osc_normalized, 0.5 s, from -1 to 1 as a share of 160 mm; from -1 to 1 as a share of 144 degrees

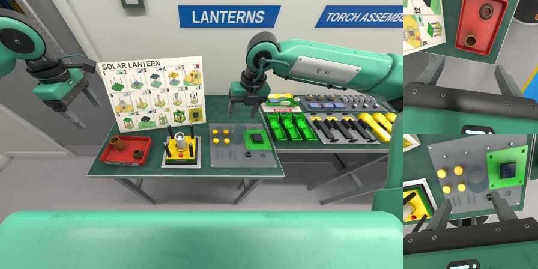R 491 -144 169, 2 1 -100, 1 -100 -1, 72. L 446 361 217, 1 0 -100, -100 -1 -1, 90. Base. Head 0 52. Camera 129 0 513, 61 0 -79, 0 -100 0

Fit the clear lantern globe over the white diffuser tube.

[0.018, -0.085, -0.324, 0.001, 0.007, 0.000, -0.31, 0.002, 0.001, -0.001, 0.000, 0.000, 0.000, -0.63, 0.000, 0.000, 0.000, 0.000, 0.000]
